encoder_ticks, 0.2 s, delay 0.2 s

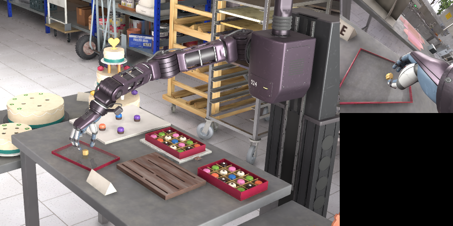R joints 78 18 -80 42 58 -53 34, 716 -147 42, 0 0 -100, 100 -6 0, 30, tips 13 18 105, 20 61 106, 5 60 105, -8 34 55, -18 33 50. Torso joints 643. Base. Camera 1372 1408 828, -49 -79 -37, -85 52 3
2937,2254,1135,2529,2706,1441,2440,30,13,18,105,20,61,106,5,60,105,-8,34,55,-18,33,50,643,0,0,2048

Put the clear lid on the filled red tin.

2918,2241,1138,2498,2702,1467,2429,30,13,18,105,21,61,105,5,60,105,-8,34,55,-18,33,49,643,0,0,2048
